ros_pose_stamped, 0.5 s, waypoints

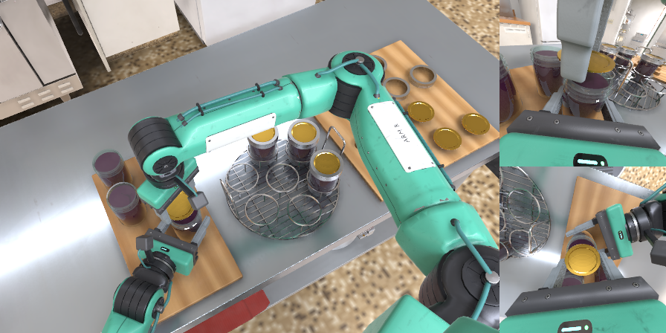R 555 -137 135, 0 0 -100, -10 99 0, 65. L 550 -150 55, 33 -91 -24, -94 -34 0, 65. Base. Camera 194 31 882, 35 -38 -86, -75 -66 -2
right_pose: {position: {x: 0.5547, y: -0.1373, z: 0.1354}, orientation: {x: -0.052, y: 0.999, z: 0.001, w: 0.002}}
right_gripper: {position: 0.0653}
left_pose: {position: {x: 0.5498, y: -0.1504, z: 0.0552}, orientation: {x: 0.645, y: -0.452, z: 0.505, w: 0.353}}
left_gripper: {position: 0.0654}
base: {forward: 0.0000, left: 0.0000, turn_left: 0.000}

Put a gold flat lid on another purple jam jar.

right_pose: {position: {x: 0.5469, y: -0.1385, z: 0.1148}, orientation: {x: -0.052, y: 0.999, z: 0.000, w: -0.001}}
right_gripper: {position: 0.0852}
left_pose: {position: {x: 0.5492, y: -0.1503, z: 0.0556}, orientation: {x: 0.643, y: -0.454, z: 0.505, w: 0.354}}
left_gripper: {position: 0.0498}
base: {forward: 0.0000, left: 0.0000, turn_left: -0.001}
